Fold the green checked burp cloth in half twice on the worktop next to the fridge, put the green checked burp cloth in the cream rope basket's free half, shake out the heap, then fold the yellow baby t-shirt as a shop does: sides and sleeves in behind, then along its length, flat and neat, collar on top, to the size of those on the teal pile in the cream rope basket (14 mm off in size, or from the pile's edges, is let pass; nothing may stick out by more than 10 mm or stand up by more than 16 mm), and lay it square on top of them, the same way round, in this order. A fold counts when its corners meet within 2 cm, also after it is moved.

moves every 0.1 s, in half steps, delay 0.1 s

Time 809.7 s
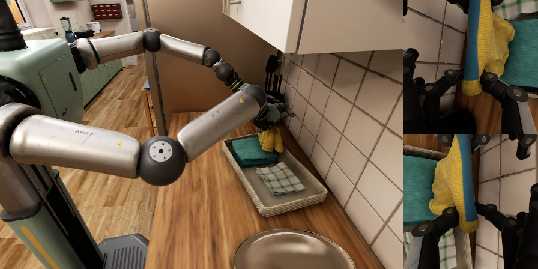C533 R563607425547567557574435515005t500485644i523586642m500508645r477578645e476566330 L559605451566567465426565485005t500513644i523422645m500491645r477422645e442538502

R490500499 L490502497
R492502497 L492500497
R494500497 L494498497
hold
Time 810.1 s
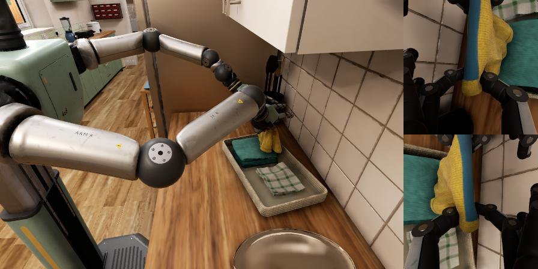C533 R561608425547568557575435515005t500485644i523586642m500508645r477578645e476567329 L558605450565567465425565485005t500513644i523422645m500491645r477422645e441538503

R496498498 L496498500
hold
hold
hold
hold
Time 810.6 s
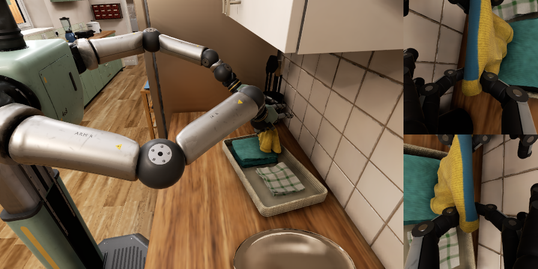C533 R561608425547568557575435515005t500485644i523586642m500508645r477578645e476567329 L558605451565567465425565485005t500513644i523422645m500491645r477422645e441538503

L498498498
R500498498
hold
L498498498
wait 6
R498496498 L498496498
R498494500 L500494498
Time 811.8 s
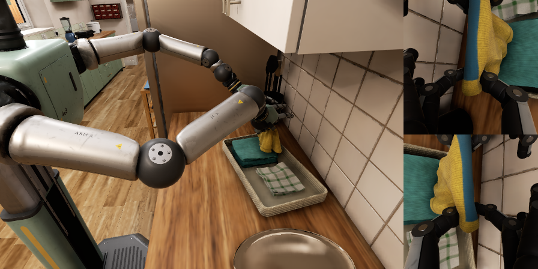C533 R562608425547568557575435515005t500485644i523586642m500508645r477578645e476567329 L558605451565567465425565485005t500513644i523422645m500491645r477422645e441538503

R500492500 L502492500e509490487
R502490500 L502490500e509490487
R502488500502502498500 L502488500502500498500e505496491
R504486500 L504488500e509504489
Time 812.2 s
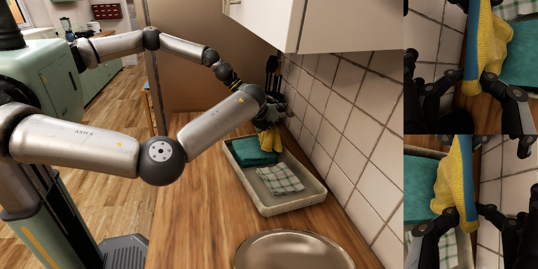C533 R562607425547568557575435515005t500485644i523586642m500508645r477578645e476566330 L559604451565567465425565485005t500513644i523422645m500491645r477422645e442536502

R506484499502500498500 L506484501502500498500
R506484501 L506484501
R506486501500500498500m500491497 L506486501502500498500
R508484501500500496500 L508484501
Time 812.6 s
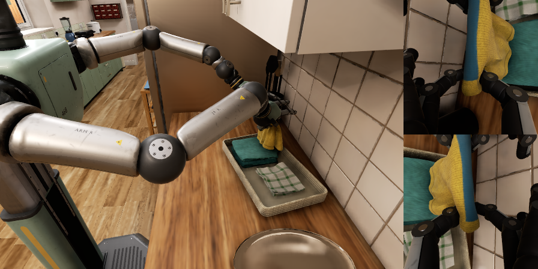C533 R564605425548566558574434514005t500485644i523586642m500508645r477578645e476565331 L560602451566567466426566485005t500513644i523422645m500491645r477422645e442536501

R508486501 L508486501500502498500
R506486501502500498500t500508497 L508486501500502496500
R506486501502500498500 L508488501
R508488501 L508488501502500498500
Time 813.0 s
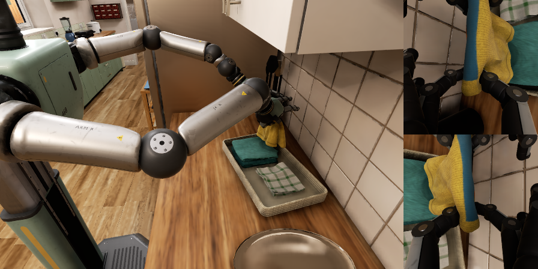C533 R566602426549565558573433514005t500485644i523586642m500508645r477578645e477563332 L563599452567565465427568486005t500513644i523422645m500491645r477422645e443535500

R510486501500500496500 L510486499
R510484501 L510486501500498498500
R510486499502500498500 L510486501
R508486501502500498500 L510486503502500498500
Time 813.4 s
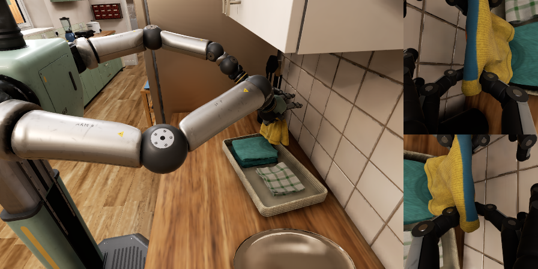C533 R569599426550564558571431514005t500485644i523586642m500508645r477578645e477561334 L565597452568565466428568486005t500513644i523422645m500491645r477422645e444535499

R510488501 L512486501
R510488503500500498500 L512488501500500496500
R510490501 L510490501
R510492501500500498500 L510492503500500498500
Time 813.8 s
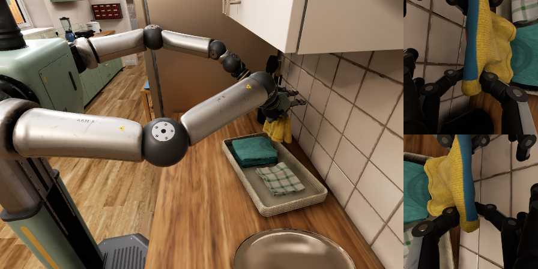C533 R572597427551563558571431514005t500485644i523586642m500508645r477578645e478559337 L568594452569564466429569487005t500513644i523422645m500491645r477422645e445535497

R510494501 L512494503502500498500
R512496501502502498500 L512498501
R514498502 L514500500
R516500502500500498500 L514502502500500498500
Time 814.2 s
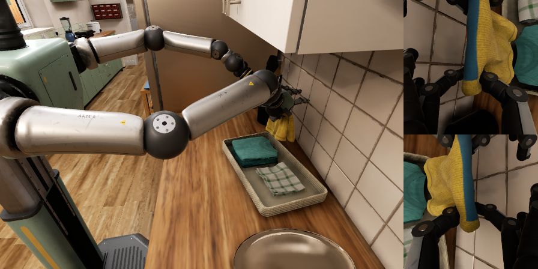C533 R575596428552563558570430513005t500485644i523586642m500508645r477578645e478557340 L572594453570563466430571487005t500513644i523422645m500491645r477422645e447535494

R514502502 L514502502
R510504501500500498500 L512502503
R506504501502500498500 L508504501502500498500
R502504498 L504506498
